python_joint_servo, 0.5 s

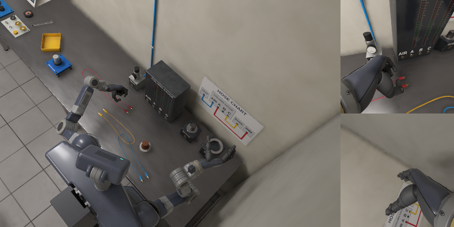R joints 10 65 -11 125 -9 -92 105, 509 -218 539, 89 41 17, 42 -91 0, 96, tips 15 -12 123, 21 106 124, 4 106 125, -13 107 122, -28 104 102. L joints 84 58 -57 78 89 -82 -4, 468 435 128, 2 -56 -83, -100 -5 2, 14, tips 17 -27 106, 17 -67 108, 6 -44 74, -10 -40 67, -21 -39 60. Torso joints 526. Base. Camera -33 -298 1607, 39 27 -88, 71 -69 10
right.servo_j([0.168, 1.128, -0.195, 2.178, -0.157, -1.612, 1.829])
right.gripper.move(0.096)
right.move_thumb(0.015, -0.012, 0.123)
right.move_index(0.021, 0.106, 0.124)
right.move_middle(0.004, 0.106, 0.125)
right.move_ring(-0.013, 0.107, 0.122)
right.move_little(-0.028, 0.104, 0.102)
left.servo_j([1.473, 1.012, -0.992, 1.363, 1.546, -1.428, -0.073])
left.gripper.move(0.014)
left.move_thumb(0.017, -0.027, 0.106)
left.move_index(0.017, -0.067, 0.108)
left.move_middle(0.006, -0.044, 0.074)
left.move_ring(-0.010, -0.040, 0.067)
left.move_little(-0.021, -0.039, 0.060)
torso.move(0.526)
base.move(0.000, 0.000, 0.000)

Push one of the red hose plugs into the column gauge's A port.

left.servo_j([1.490, 0.976, -1.009, 1.359, 1.503, -1.406, -0.117])
left.move_thumb(0.017, -0.026, 0.106)
left.move_index(0.017, -0.068, 0.107)
left.move_ring(-0.010, -0.040, 0.066)
left.move_little(-0.021, -0.040, 0.060)
